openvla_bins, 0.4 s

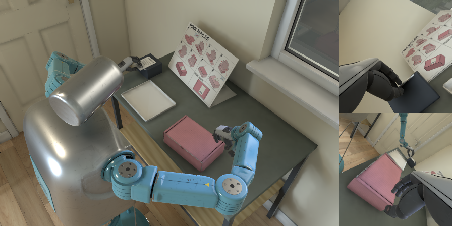R 227 131 1286, 7 58 81, -62 -61 49, 35, tips 15 22 124, 21 71 125, 4 72 125. L -177 -275 1731, 64 0 77, -44 82 37, 6, tips 15 -34 124, 21 -56 126, 4 -55 126. Base. Camera 1173, 0 -67 -74

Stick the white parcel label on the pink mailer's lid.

128 128 128 128 128 128 94 128 128 128 128 128 128 128 128 128 128 128 128 128 128 128 0 130 115 123 127 137 124 129 132 126 128 128 128
